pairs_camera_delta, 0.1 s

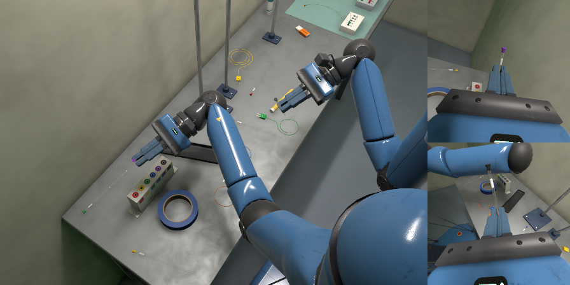R 182 -95 929, -81 56 20, -50 -82 29, 4. L -179 41 853, -78 60 -16, -61 -79 3, 4. Base. Camera 946, -1 -54 -84

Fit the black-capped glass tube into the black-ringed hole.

R: position x=+0 y=+0 z=+0 grip=+2 | L: position x=+9 y=-21 z=-3 rotation rx=-8.0 ry=+3.0 rz=+2.9 grip=+1 | base forward=+0 left=+0 turn_left=+0.0
